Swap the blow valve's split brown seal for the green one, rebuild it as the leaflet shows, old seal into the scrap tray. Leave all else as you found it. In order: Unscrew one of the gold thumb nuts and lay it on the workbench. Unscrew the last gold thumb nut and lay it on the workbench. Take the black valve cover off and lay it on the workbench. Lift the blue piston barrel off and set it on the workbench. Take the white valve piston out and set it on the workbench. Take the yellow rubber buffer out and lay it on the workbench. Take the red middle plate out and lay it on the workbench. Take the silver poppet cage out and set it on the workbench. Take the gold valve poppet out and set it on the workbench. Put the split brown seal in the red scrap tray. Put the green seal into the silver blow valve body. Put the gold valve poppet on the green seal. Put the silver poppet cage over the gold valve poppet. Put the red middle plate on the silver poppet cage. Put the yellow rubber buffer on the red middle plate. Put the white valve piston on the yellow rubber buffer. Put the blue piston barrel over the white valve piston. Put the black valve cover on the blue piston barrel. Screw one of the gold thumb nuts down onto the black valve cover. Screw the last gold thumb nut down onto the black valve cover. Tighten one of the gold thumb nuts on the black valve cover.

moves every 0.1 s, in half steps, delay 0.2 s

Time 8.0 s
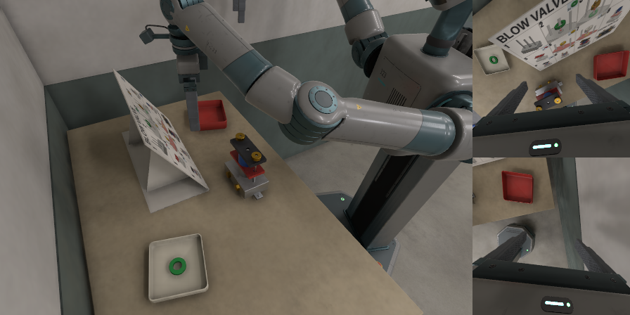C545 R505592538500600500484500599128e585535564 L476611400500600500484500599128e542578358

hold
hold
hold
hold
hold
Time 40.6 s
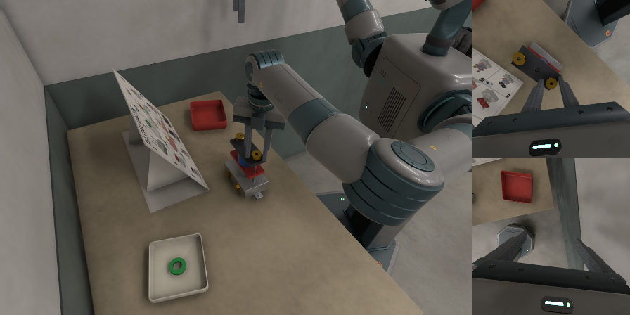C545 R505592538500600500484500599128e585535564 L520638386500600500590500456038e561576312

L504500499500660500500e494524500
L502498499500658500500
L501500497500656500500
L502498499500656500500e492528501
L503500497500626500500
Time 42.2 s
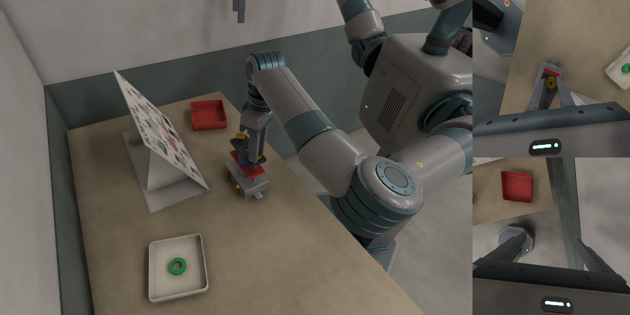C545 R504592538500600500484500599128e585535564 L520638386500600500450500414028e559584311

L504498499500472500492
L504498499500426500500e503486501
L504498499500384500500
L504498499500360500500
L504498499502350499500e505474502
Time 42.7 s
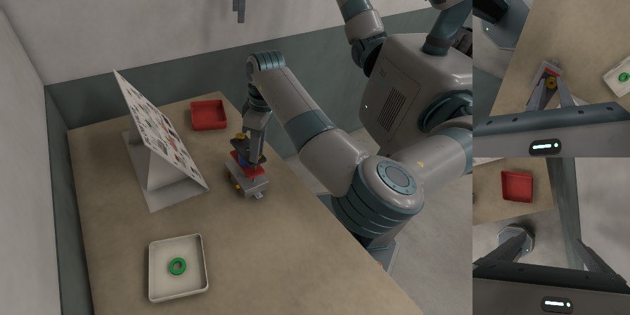C545 R504592538500600500484500599128e585535564 L520638386500600500477500403028e560582311

L504498499502344499500
L504498499500340500500
L504498500500338500500
L504498500500338500500e505474502
L504498500501338502500
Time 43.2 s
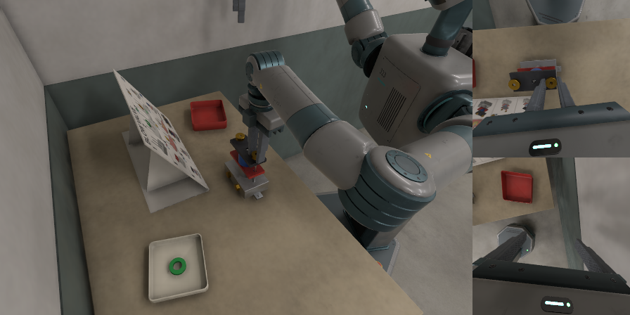C545 R505592538500600500484500599128e585535564 L520638386500600500572500431028e561577311

L503498501501338502500e508468504
L503498501501338502500
L503498501501338502500
L503498501501338502500e508468505
L503498501501338502500
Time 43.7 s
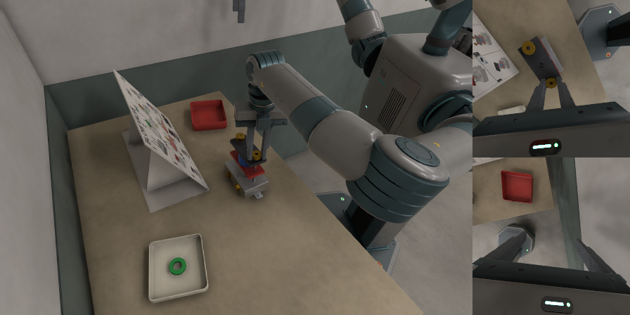C545 R505592538500600500484500599128e585535564 L520638386500600500595500532028e562572312

L502498499501338502500
L502498499501336502500e509466507
L502498499501336502500
L502498499501336502500e510460511
L502498499501338502500
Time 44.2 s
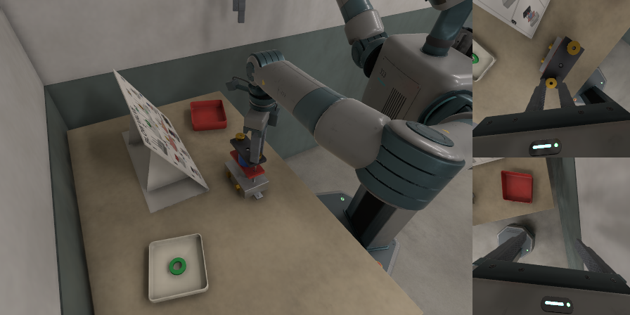C545 R505592538500600500484500599128e585535564 L520638386500600500514500599028e564565313

L502498499502338499500e509460514
L502498499502338499500
L501498497501338502500
L503498497500338500500e513458517
L503496497501360502500
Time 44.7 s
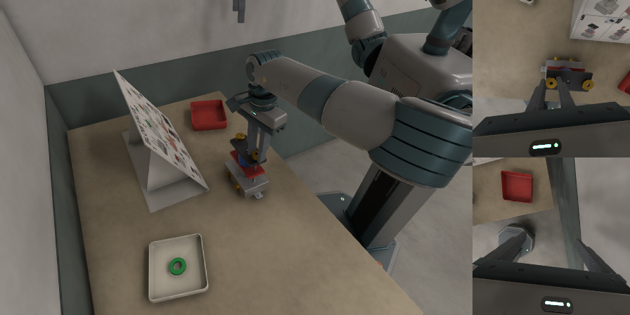C545 R505592538500600500484500599128e585535564 L520638386500600500419500558028e566557315

L503494497500406500500
L501492497500450500500
hold
hold
hold
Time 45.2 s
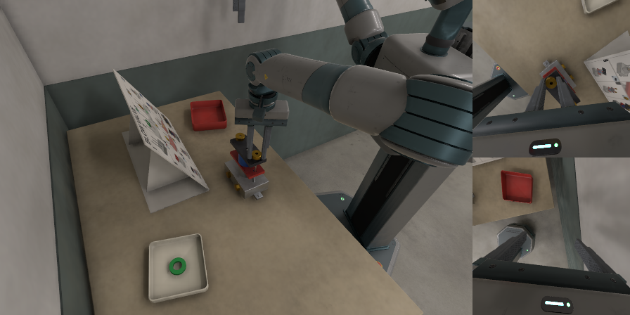C545 R505592538500600500484500599128e585535564 L520637386500600500400500500028e568552317

hold
L504468499501502502500
L507442495501510502500
L523428483501544502500
L543436467500584500500e532498460
L559456457500618500500e535516444
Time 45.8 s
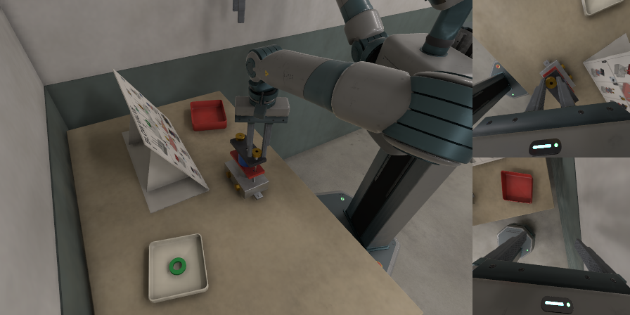C545 R504592538500600500484500599128e585535564 L520632386500600500400500501028e570550316

L565476450499636498500e534530436
L568490447499644498500e533540434
L568498447497646499500e533546434
L568504447498646501500e535550434
L570512448498646501500e534554436
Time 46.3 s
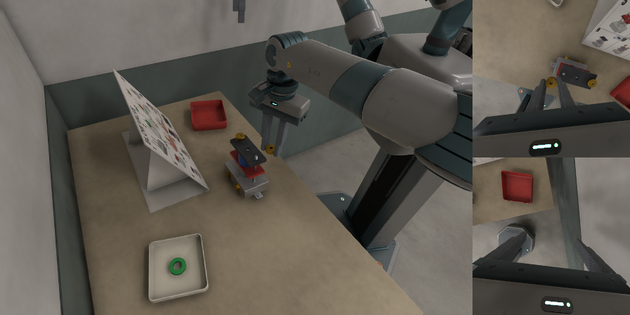C545 R505592537500600500484500599128e585535564 L531626377500600500432499573028e578554304

L570524446499646498500e535558438
L570536446499646498500e537562439
L568558447499646498500e537572439
L567578450498642501500e536580442
L558602455498626501500e530586448
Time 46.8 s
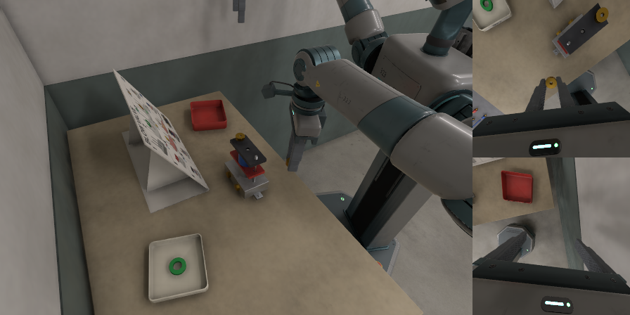C545 R505592538500600500484500599128e585535564 L544630367500600500523500597028e586566291

L548620463500604500500e524588457
L535634474500574500500
L526638484500550500500
L516636492
L509624497
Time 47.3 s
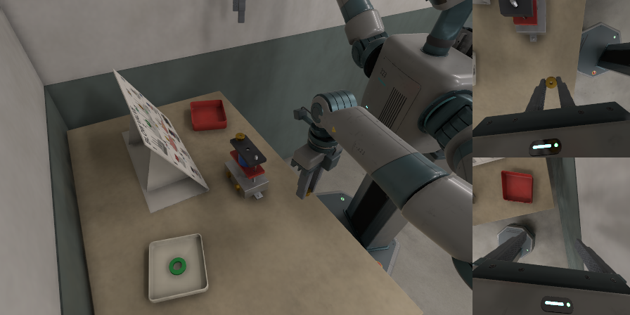C545 R505592537500600500484500599128e585535564 L554651360500600500583500556028e590582283

L506602498
L504576499
L504544499e493522505
L502522499
hold
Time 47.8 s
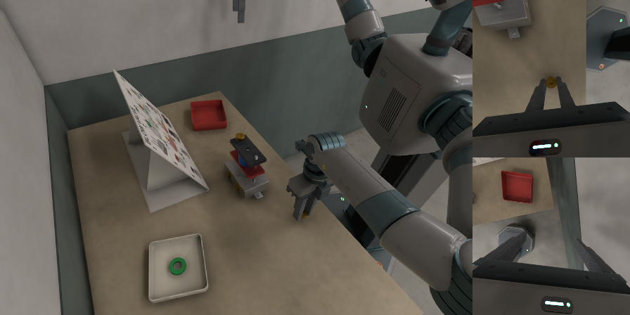C545 R505592537500600500484500599128e585535564 L555672359500600500587500549028e589593282

hold
hold
L502500499500500500515
hold
L502498499
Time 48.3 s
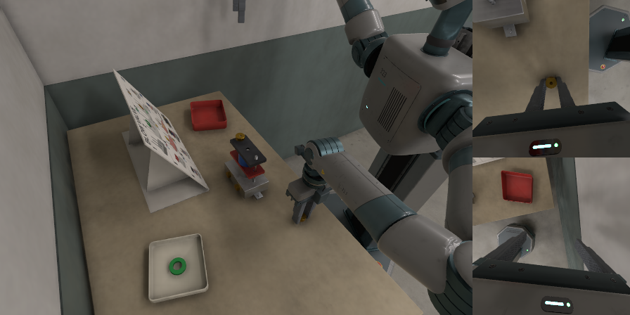C545 R505592537500600500484500599128e585535564 L555675359500600500587500549040e589594282

hold
L503492501
L503468501
L503438501500502500500
L501402502500504500500
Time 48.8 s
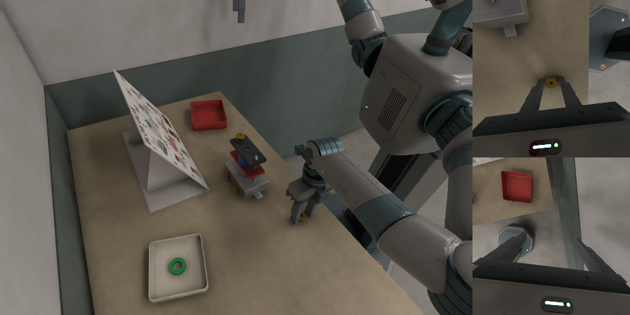C545 R505592537500600500484500599128e585535564 L555674359500600500587500549043e589593282

L498376505500510500500
L487362516500526500500e492424520
L473360529500548500500e478420532
L455372546499578498500
L441386565499604498500
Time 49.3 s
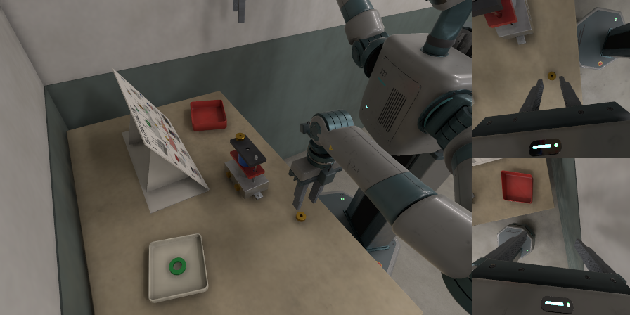C545 R505592537500600500484500599128e585535564 L553651361499600500592501538043e589581284

L429408578500626500500
L421426585500638500500e408478585
L418446588500646500500e407488590
L414458591501648502500e408498596
L414472591501650502500e412508597
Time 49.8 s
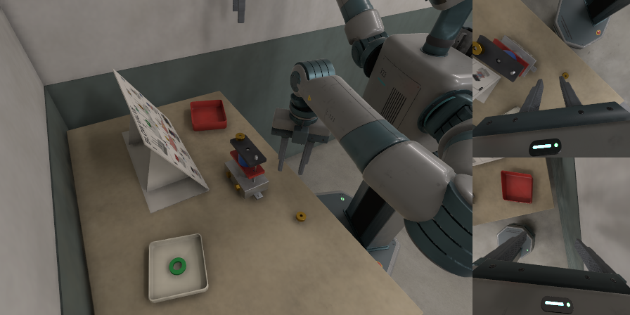C545 R504592538500600500484500599128e585535564 L539633375501600500592499460043e574573298

L414480591501650502500e417516597
L414488590501650502500e420524600
L416492589501650502500e425526602
L415498587501648502500e431530602
L420506583501642502500e441526599
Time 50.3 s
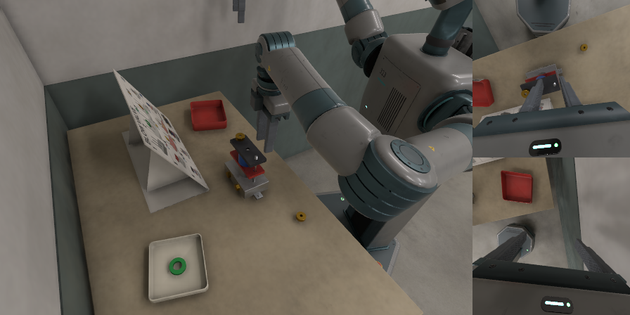C545 R505592538500600500484500599128e585535564 L523629391501600500524500403043e560575313

L434524569501616502500
L452544550501586502500
L472554528501550504500
L487550511501526504500
L496536501
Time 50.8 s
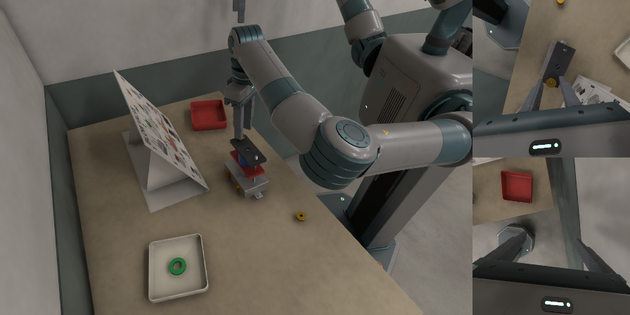C545 R504592538500600500484500599128e585535564 L509634406501600500444500417043e548582332

hold
hold
hold
hold
hold
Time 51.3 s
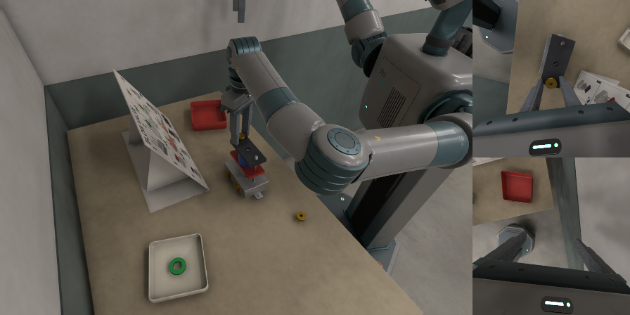C545 R505592538500600500484500599128e585535564 L508639407500600500440500420043e548585332

L502498499500500500479
hold
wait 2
L502498499500494500500e501494502
L502498499500458500492e505468502
L502498499500412500500e509456501
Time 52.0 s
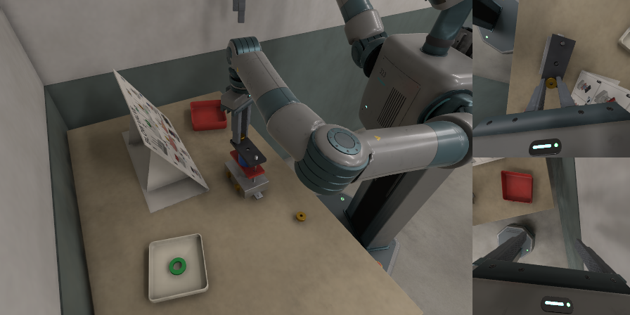C545 R505592538500600500484500599128e585535564 L508639407500600500441500420028e548585332

L501498497500376500500
L503498497500356500500
L501498497500348500500e505474502
L501498497500342500500
L501498497500340500500
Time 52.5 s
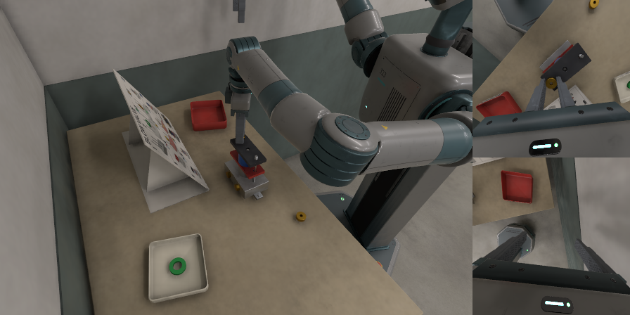C545 R505592538500600500484500599128e585535564 L508639407500600500511500401028e549578332

L501498497500338500500e506472504
L501498497500342500500e505480502
L501498497500348500500
L503498497500352500500
L503498497500348500500
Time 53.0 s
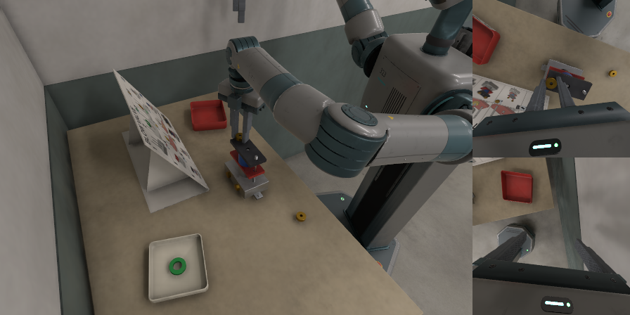C545 R505592538500600500484500599128e585535564 L508639407500600500592500462028e550573332

L503498497500344500500
L503498497500340500500e505472509
L503498497500338500500
L503498497500338500500
L503498497500338500500e509464512
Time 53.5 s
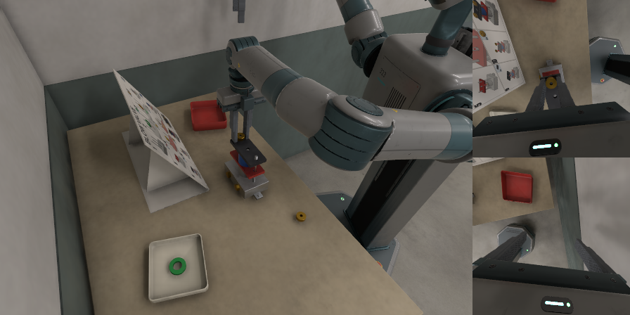C545 R505592538500600500484500599128e585535564 L508639407500600500579500561028e551568333

L503498497500338500500
L503498497500338500500e512458515
L503498497500336500500
L504498499500338500500
L504498499500338500500e512458521
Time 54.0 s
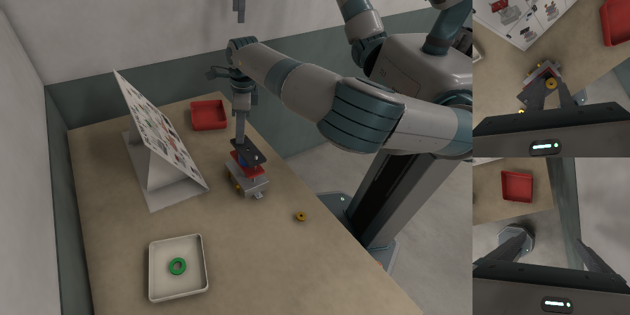C545 R505592538500600500484500599128e585535564 L508639407500600500482500598028e554561335

L504498499500338500500
L504498499500338500500
L504498499500358500500e513460523
L503498497500404500500
hold
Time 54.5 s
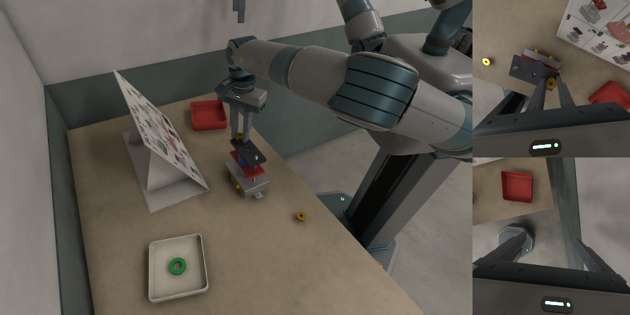C545 R505592538500600500484500599128e585535564 L508639407500600500405500531028e556552338

hold
hold
hold
hold
L502498499500500500514
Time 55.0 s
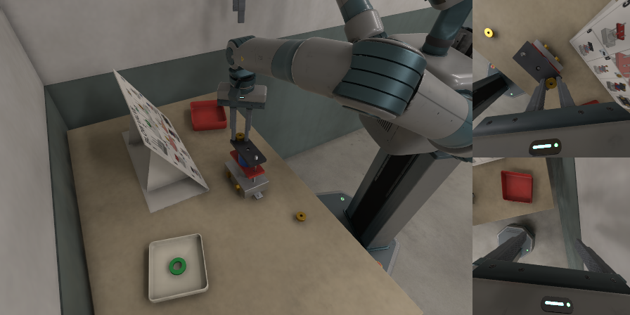C545 R505592538500600500484500599128e585535564 L508639407500600500400500510028e557550339

L502496499500500500510
L502496499
hold
L504498499500522500500
L504498499500568500500
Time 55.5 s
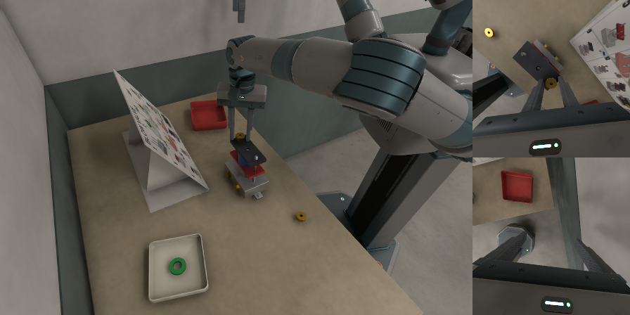C545 R505592538500600500484500599128e585535564 L508639407500600500400500510038e557550340

L503500497500612500500e486538484
L501500497500642500500
L501500497500656500500e483546483
L502498499500660500500
L502498499500662500500e484544487
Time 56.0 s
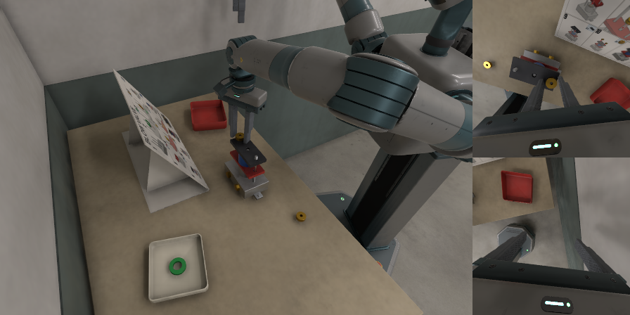C545 R505592538500600500484500599128e585535564 L508639407500600500429500570038e555556337

L502498499500662500500
L504500499500662500500
L504500499500662500500e486542492
L501498497500662500500
L503498497500662500500e490534495
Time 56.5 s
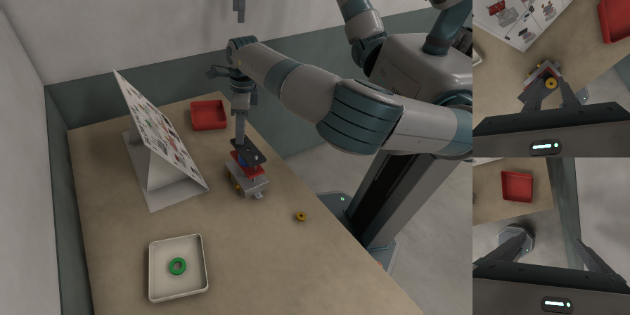C545 R505592538500600500484500599128e585535564 L508639407500600500530500596038e552565334

L501498497501662502500
L502500499501662502500
L502498499501662502500e489532500
L502498499498662501500
L504498499498662501500
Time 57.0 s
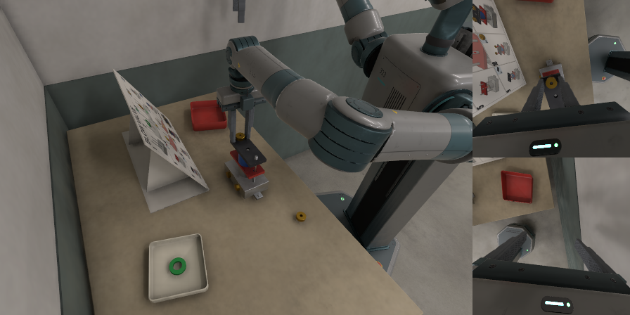C545 R505592538500600500484500599128e585535564 L508639407500600501598500518038e551572332

L504500499498662501500e492530501
L504498499500662500500
L501498497500660500500
L501498497500656500500e492526503
L501498497500654500500
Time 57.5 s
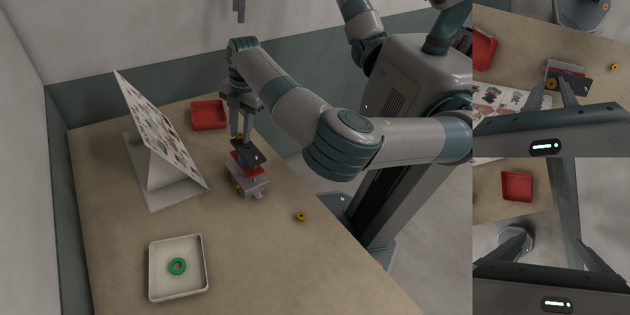C545 R505592538500600500484500599128e585535564 L508639407500600500561500421038e549577332

L502500499500654500500e494520502
L504498499500654500500
L502498499501644502500
L504498499500604500500
L503500497500560500500
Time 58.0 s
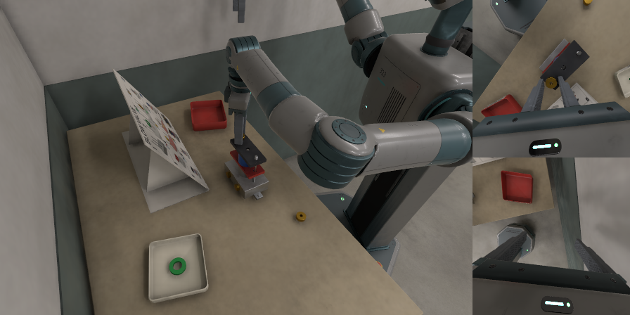C545 R505592538500600500484500599128e585535564 L508639407500600500463500407038e548581332

hold
L502498499
hold
hold
L502498499500500500484
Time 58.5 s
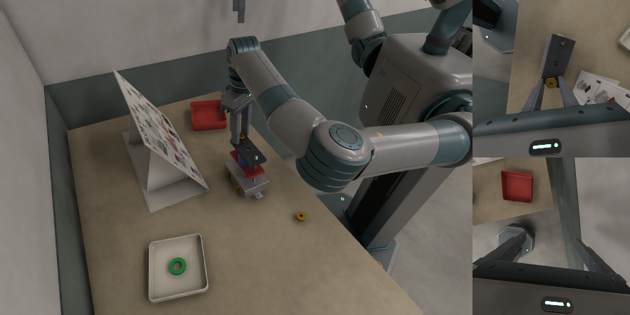C545 R505592538500600500484500599128e585535564 L508639407500600500440500420038e548583332

hold
hold
hold
L504498499500490500493
L504498499501450502500e502492499
L504498499501404502500
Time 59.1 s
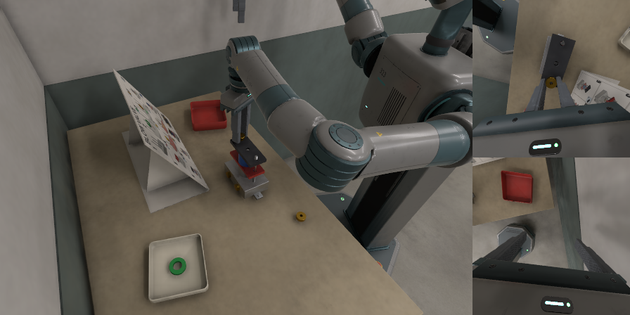C545 R505592538500600500484500599128e585535564 L508639407500600500440500420028e548583332

L504498499501370502500e504480500
L504498499500354500500
L504498499500348500500e505476502
L504498499502346499500
L504498499502344499500
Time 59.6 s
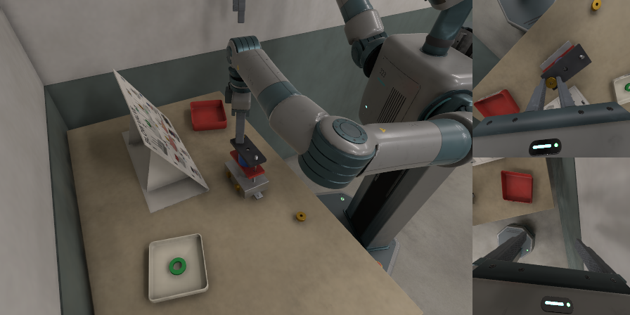C545 R505592538500600500484500599128e585535564 L508639407500600500515500401028e549579332

L504498499502342499500e505476502
L504498499500340500500
L502498499500338500500
L502498499500338500500e505474507
L502498499500338500500
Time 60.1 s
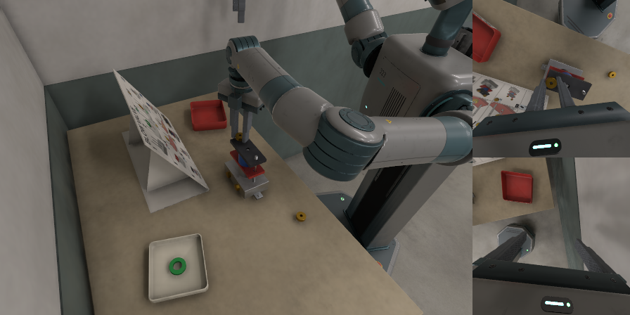C545 R505592538500600500484500599128e585535564 L508639407500600500594500466028e550574332

L502498499500338500500e507468508
L502498499500338500500
L502498499500336500500e508464510
L502498499500336500500
L502498499501336502500
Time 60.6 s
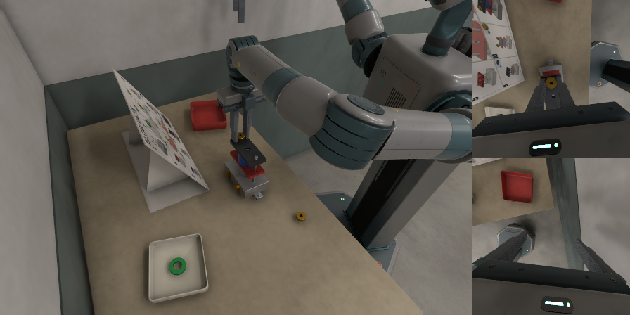C545 R505592538500600500484500599128e585535564 L509638407500600500574500568028e551568333

L502498499501338502500e509466512
L502498499501338502500
L502498499500338500500e513458517
L502498499500338500500
L502498499500338500500e514456520
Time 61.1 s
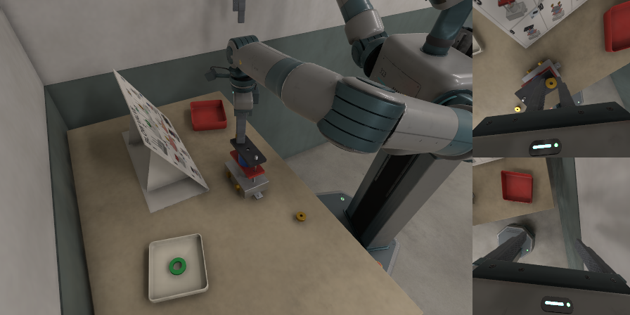C545 R505592538500600500484500599128e585535564 L509638407500600500473500596028e554561335

L501498497500338500500
L501498497500340500500e515456522
L501498497501376502500
L501498497501424502500
hold
